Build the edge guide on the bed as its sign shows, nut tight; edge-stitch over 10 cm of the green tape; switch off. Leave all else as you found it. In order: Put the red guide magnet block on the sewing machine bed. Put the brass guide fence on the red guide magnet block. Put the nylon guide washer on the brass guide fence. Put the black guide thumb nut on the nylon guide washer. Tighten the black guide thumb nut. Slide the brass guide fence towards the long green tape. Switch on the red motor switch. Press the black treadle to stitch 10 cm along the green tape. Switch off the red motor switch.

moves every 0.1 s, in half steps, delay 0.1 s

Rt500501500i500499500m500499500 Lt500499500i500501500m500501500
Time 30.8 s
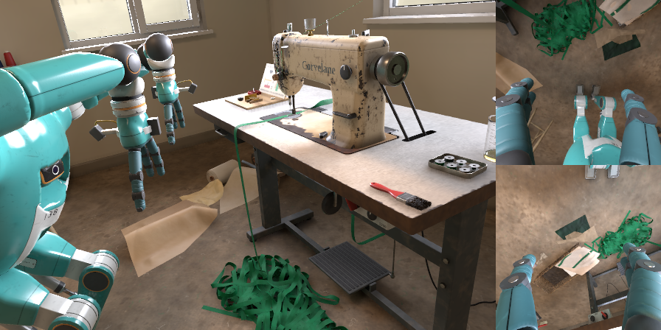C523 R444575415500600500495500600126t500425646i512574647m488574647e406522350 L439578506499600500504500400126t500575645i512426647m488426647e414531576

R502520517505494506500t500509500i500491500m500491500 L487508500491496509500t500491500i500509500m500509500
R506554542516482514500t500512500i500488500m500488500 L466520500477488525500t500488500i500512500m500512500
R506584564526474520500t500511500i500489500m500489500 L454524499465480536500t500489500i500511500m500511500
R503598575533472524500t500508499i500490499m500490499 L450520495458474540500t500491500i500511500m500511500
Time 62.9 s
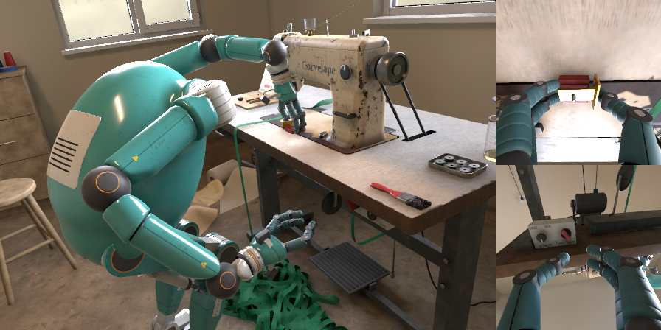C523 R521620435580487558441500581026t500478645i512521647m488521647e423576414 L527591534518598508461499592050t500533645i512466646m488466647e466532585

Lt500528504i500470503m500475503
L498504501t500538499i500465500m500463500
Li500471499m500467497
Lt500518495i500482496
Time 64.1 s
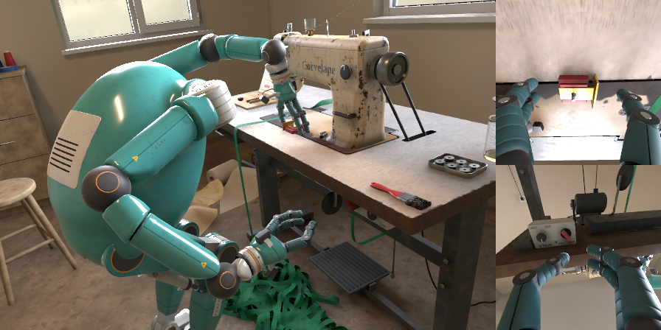C523 R521619435580487558441500581026t500478645i512521647m488521647e423576414 L526590534518598509461499592114t500566646i512435647m488436647e466531585

L446460517502496495500t500494500i500512500m500512500e469458541
L418472533499494498500t500495500i500512500m500512500
L407486564499492503500t500494499i500512500m500512499
L412492591497492504500t500493499i500512495m500512494
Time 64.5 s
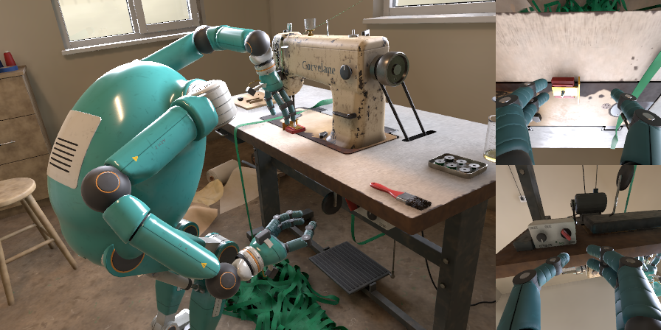C523 R521620435580487558441500581026t500478645i512521647m488521647e423576414 L518583536522597511460499591095t500559646i512446647m488447647e460523593

L423496612497492504500t500492499i500512490m500512489e420500607
L434496624497492504500t500491500i500513484m500513485e408504604
L440498632497492504500t500491497i500507490m500504493e400510595
L443498633497492504500t500490493i500504493m500504494e395514584
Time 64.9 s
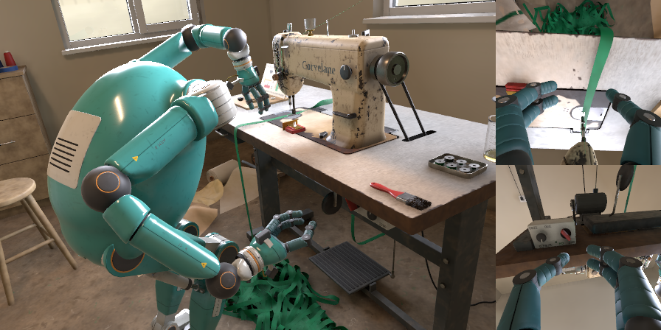C523 R521619435580486558441500581026t500478645i512521647m488521647e423576414 L499581560520597510454500589068t500549645i512464638m488465637e444523616

L464500631498492505500t500491490i500502498
L493502630497492508500t500489487
L524506629497490511500t500492496i500502499
L550508627495490512500t500503503i500500499
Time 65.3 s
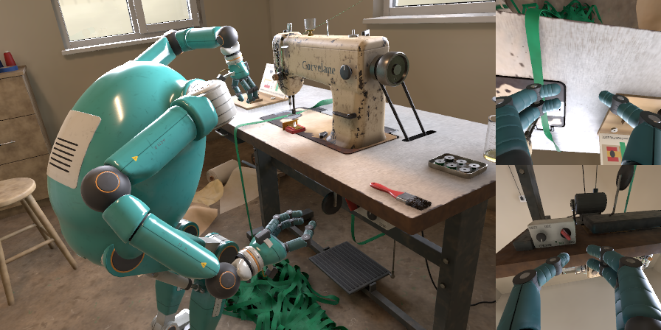C523 R521619435580486558441500581026t500478645i512521647m488521647e423576414 L491580588516598509449501586051t500536636i512469631m488469631e424527631

L565510626495492512500t500501501e521518496
L570512626495492512500t500499497i500501500m500501500e540518486
L563508614495492512500t500495497i500503500m500503499e553518477
L556508599496494509500t500498496i500500501m500500499e561514470
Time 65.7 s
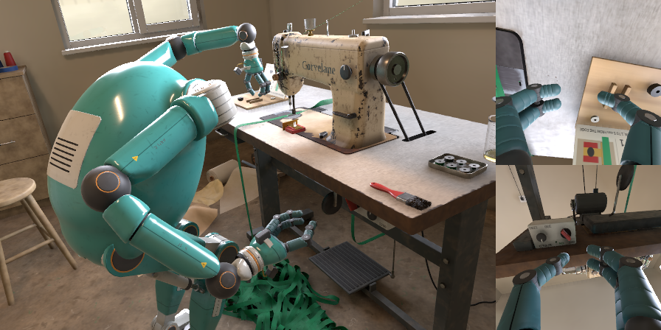C523 R521619435580487558441500581026t500478645i512521647m488521647e423575414 L504582615507600504443501582049t500535634i512469630m488469631e427532631

L549508585497496508500t500500498i500499500m500499500e562512463
L539504566498496505500t500500497
L527504543
L515500519501498502500
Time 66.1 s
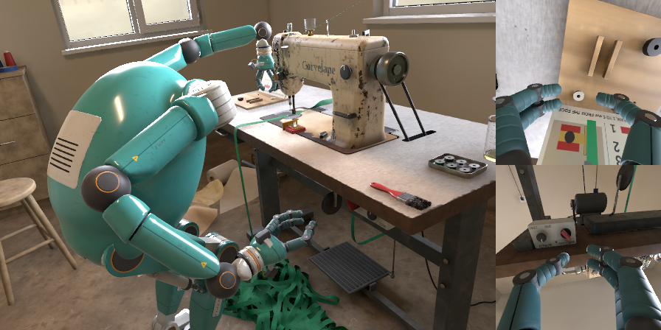C523 R521619435580487558441500581026t500478645i512521647m488521647e423576414 L514584634500600500440500580046t500533631i512470631m488469630e440535624

hold
hold
hold
L504502500t500496500i500505500m500505500
